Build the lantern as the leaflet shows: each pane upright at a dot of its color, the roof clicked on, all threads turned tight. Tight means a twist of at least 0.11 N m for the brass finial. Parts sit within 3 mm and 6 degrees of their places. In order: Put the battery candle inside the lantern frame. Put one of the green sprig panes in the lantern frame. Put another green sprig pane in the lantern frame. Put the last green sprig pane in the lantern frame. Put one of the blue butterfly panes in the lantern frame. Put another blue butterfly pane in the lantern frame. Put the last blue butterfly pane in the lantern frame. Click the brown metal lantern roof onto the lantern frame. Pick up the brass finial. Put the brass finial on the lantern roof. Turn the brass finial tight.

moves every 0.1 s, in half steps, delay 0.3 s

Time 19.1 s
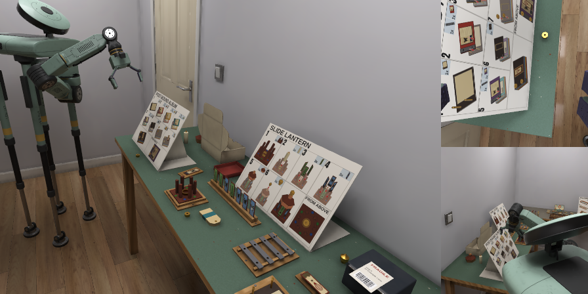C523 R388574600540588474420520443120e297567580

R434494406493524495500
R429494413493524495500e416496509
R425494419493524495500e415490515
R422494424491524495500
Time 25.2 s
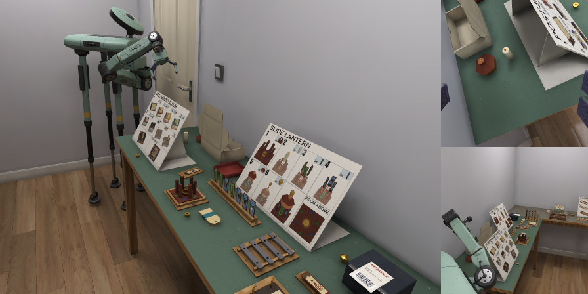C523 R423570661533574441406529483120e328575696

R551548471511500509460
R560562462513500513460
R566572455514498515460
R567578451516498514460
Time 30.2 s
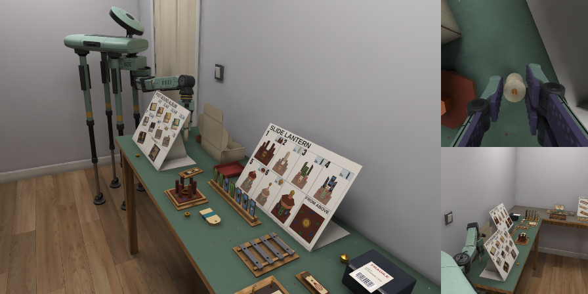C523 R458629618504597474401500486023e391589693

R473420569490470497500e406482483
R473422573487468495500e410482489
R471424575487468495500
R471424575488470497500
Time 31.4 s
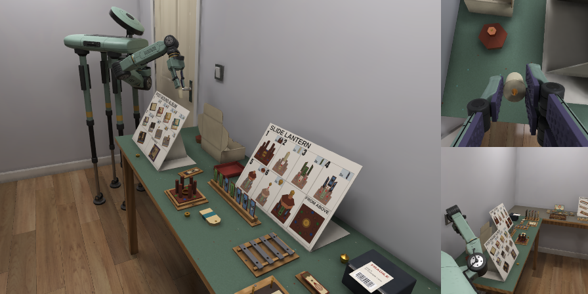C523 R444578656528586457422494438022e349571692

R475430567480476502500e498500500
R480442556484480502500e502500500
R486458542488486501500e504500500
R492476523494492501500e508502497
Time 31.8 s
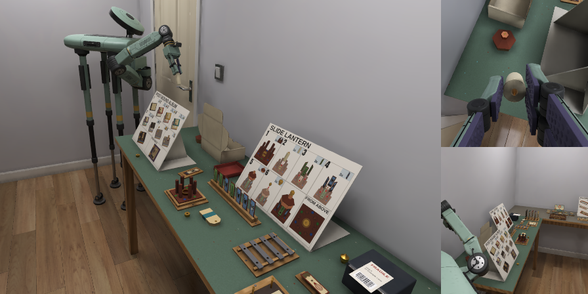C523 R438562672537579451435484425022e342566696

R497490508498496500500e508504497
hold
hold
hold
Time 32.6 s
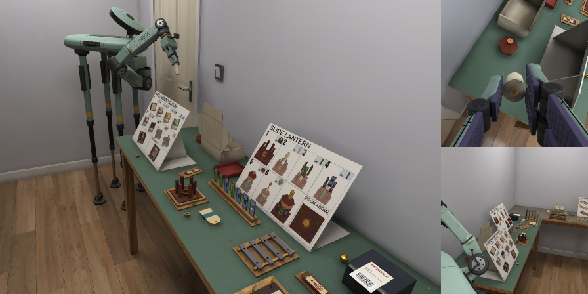C523 R435553681542575448444476420022e343567695

hold
hold
hold
hold
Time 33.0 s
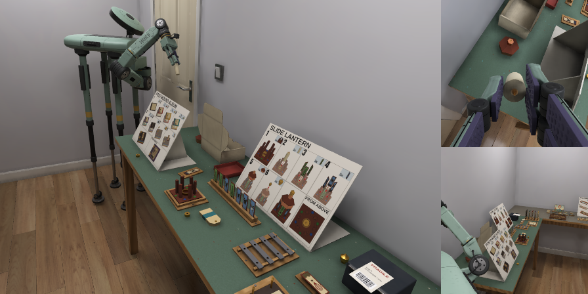C523 R435553681542575449444477420022e349572692

B500498500
B499495500
B498492500
B498489500
B498486500
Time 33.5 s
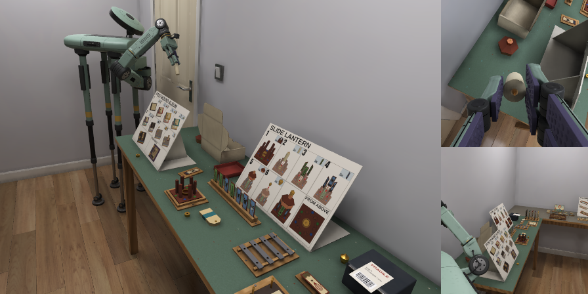C523 R435552681542574448444476420022e349572692

B497483500
B497481500
B496478500
B496475500
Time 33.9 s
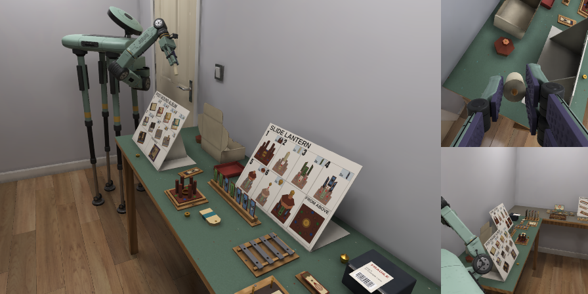C523 R433553676542574448444476420022e348572688

B495473500
R500500500 B495471500
B495469500
B494467500
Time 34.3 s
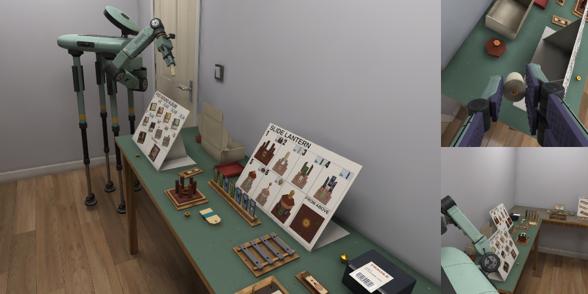C523 R430553667542574448444476420022e345572679

B494464499
B493463499
B493460500
B493459500
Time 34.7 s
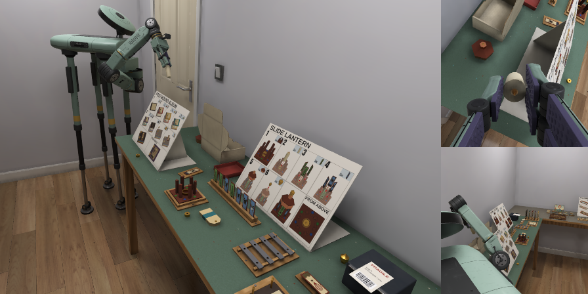C523 R426553654542575448444476420022e341572667

B493457500
B493456500
B492455500
B492455500
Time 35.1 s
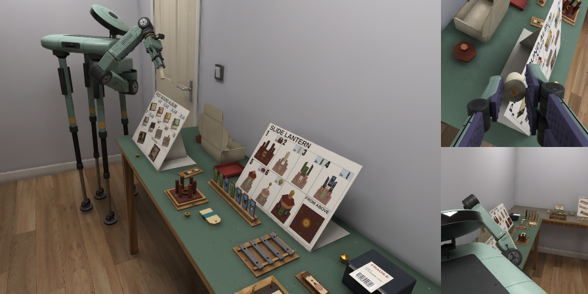C523 R420553638542574448444476421022e336572651

B492454500
B492453500
B492453499
B492453499
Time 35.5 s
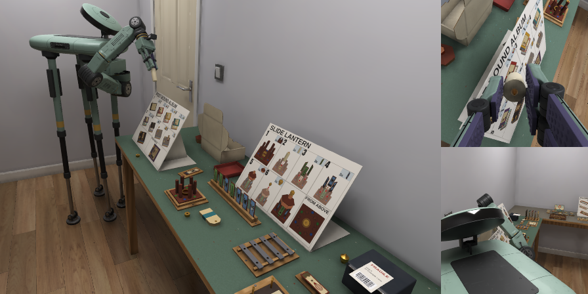C523 R414553619542575448444476421022e329572633

B492453500
B492452500
B492453500
B492453500
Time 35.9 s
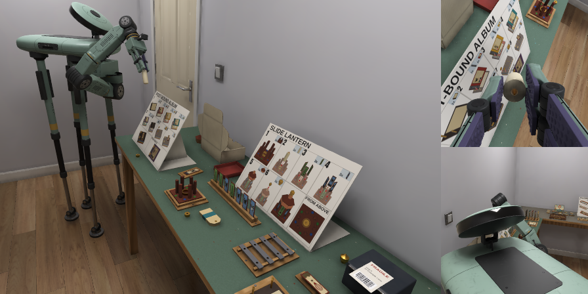C523 R407553600542575448444476421022e323572614

B492454500
B492455500
B492455500
B492456500
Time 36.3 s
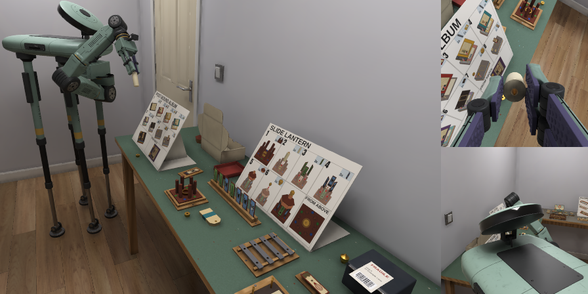C523 R401553581542575448444476421022e317572595

B493458499
B493460499
B494462500
B494464500
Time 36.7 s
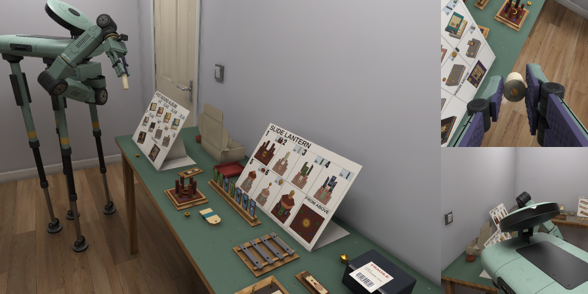C523 R395553563542575448444476421022e311572577

B494465500
B494468500
R500498502498500500500 B495470500
B495473500
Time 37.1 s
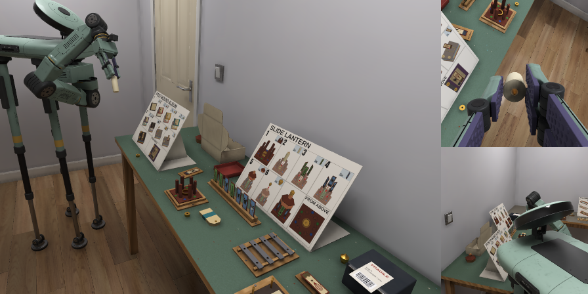C523 R390553548542575448444476421022e305572561

B496474500
B496477500
B497480500
B497483500
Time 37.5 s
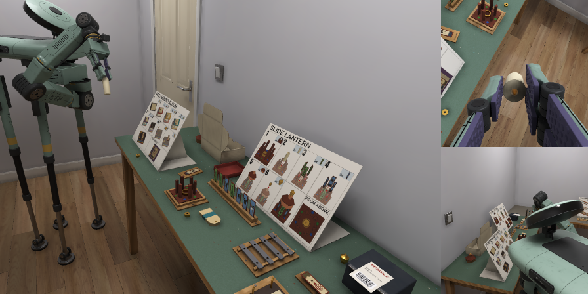C523 R386553536542574448444476421022e301572549

B497486500
B498488500
B498491500
B499494500
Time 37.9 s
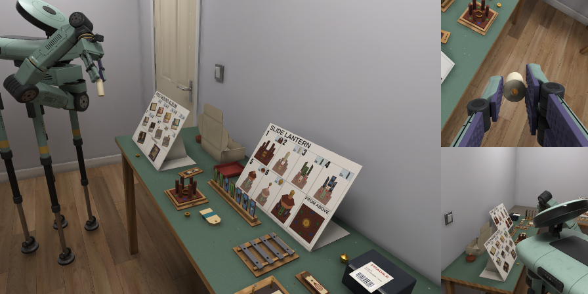C523 R383553529542574448444476421022e298572541

hold
B501498500
B502497500
B503495500
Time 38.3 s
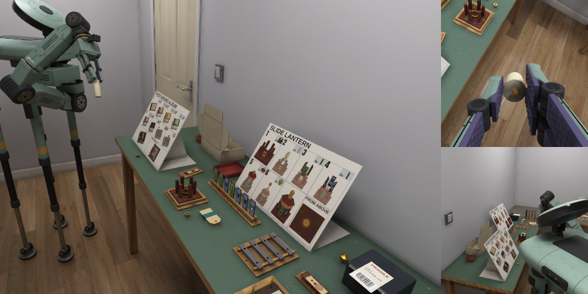C523 R382552525542574448444476421022e297572537

B504492500
B505489500
B507486500
B509483500
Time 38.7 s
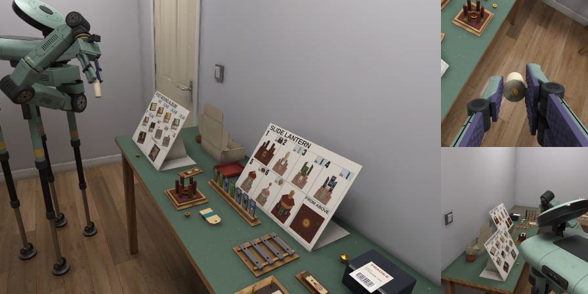C523 R383553524542574448444476421022e297572536

B510481500
B511479501
B513477501
B514474501
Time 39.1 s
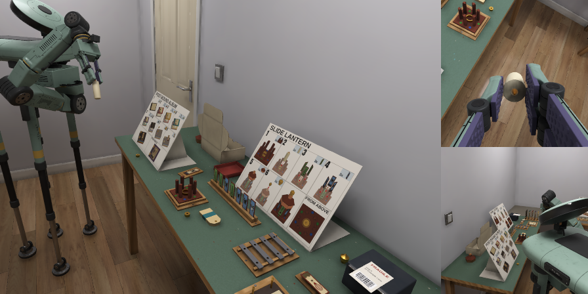C523 R385552517542574448444476421022e299572530

B515472500
B516470500
B517467500
B518466501
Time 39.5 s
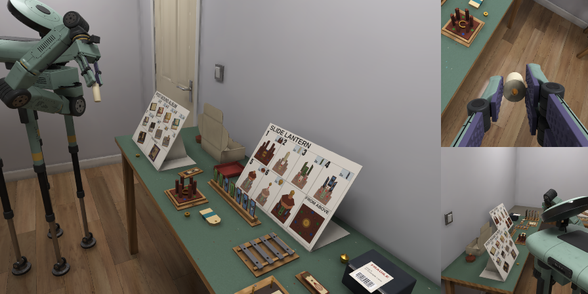C523 R389553507542574448444476421022e303572520

B519464501
B520463501
B521461501
B522459501
